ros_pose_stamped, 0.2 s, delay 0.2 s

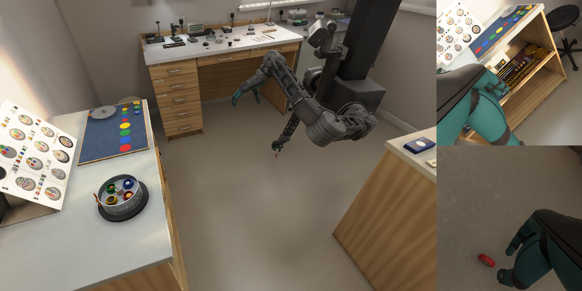R 79 -506 81, -34 -5 -94, 75 -62 -23, 13, tips 15 27 124, 16 66 125, 6 44 72, -10 40 64. L 520 81 989, 0 0 -100, -100 0 0, 96, tips 15 12 123, 21 -106 124, 4 -106 125, -13 -107 122. Base. Camera 703 985 1537, -3 -75 -67, -100 8 -4
right_pose: {position: {x: 0.0785, y: -0.5061, z: 0.0811}, orientation: {x: -0.885, y: -0.432, z: 0.166, w: 0.051}}
right_gripper: {position: 0.0132}
right_thumb: {thumb_x: 0.0153, thumb_y: 0.0265, thumb_z: 0.1240}
right_index: {index_x: 0.0157, index_y: 0.0660, index_z: 0.1250}
right_middle: {middle_x: 0.0063, middle_y: 0.0436, middle_z: 0.0723}
right_ring: {ring_x: -0.0098, ring_y: 0.0403, ring_z: 0.0643}
left_pose: {position: {x: 0.5200, y: 0.0814, z: 0.9886}, orientation: {x: -0.707, y: 0.707, z: 0.000, w: 0.000}}
left_gripper: {position: 0.0960}
left_thumb: {thumb_x: 0.0151, thumb_y: 0.0120, thumb_z: 0.1231}
left_index: {index_x: 0.0211, index_y: -0.1057, index_z: 0.1242}
left_middle: {middle_x: 0.0040, middle_y: -0.1062, middle_z: 0.1253}
left_ring: {ring_x: -0.0125, ring_y: -0.1069, ring_z: 0.1215}
base: {forward: 0.0000, left: 0.0000, turn_left: 0.000}

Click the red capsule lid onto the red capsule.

right_pose: {position: {x: 0.0781, y: -0.5073, z: 0.0786}, orientation: {x: -0.886, y: -0.431, z: 0.164, w: 0.050}}
right_gripper: {position: 0.0157}
right_thumb: {thumb_x: 0.0152, thumb_y: 0.0256, thumb_z: 0.1240}
right_index: {index_x: 0.0147, index_y: 0.0684, index_z: 0.1251}
right_middle: {middle_x: 0.0060, middle_y: 0.0435, middle_z: 0.0746}
right_ring: {ring_x: -0.0102, ring_y: 0.0403, ring_z: 0.0657}
left_pose: {position: {x: 0.5195, y: 0.0808, z: 0.9854}, orientation: {x: -0.707, y: 0.707, z: 0.000, w: 0.000}}
base: {forward: 0.0002, left: 0.0001, turn_left: 0.000}
